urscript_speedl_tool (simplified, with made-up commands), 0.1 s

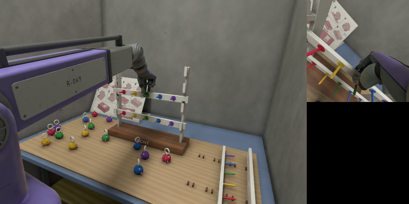R -29 242 911, 10 99 -4, 41 -1 91, 7, tips 15 36 122, 23 59 122, 7 58 122, -8 29 64, -17 31 56. Base. Camera 515, 1 30 95, 100 -4 0

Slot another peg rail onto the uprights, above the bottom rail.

speedl(in_tool([0.004, 0.007, 0.056, 0.00, 0.00, 0.00]), a=5)
rq_move(255)
set_thumb([0.000, 0.000, 0.000])
set_index([0.000, 0.000, 0.000])
set_middle([0.000, 0.000, 0.000])
set_ring([0.000, 0.000, 0.000])
set_little([0.000, 0.000, 0.000])
set_base([0.000, 0.000, 0.00])
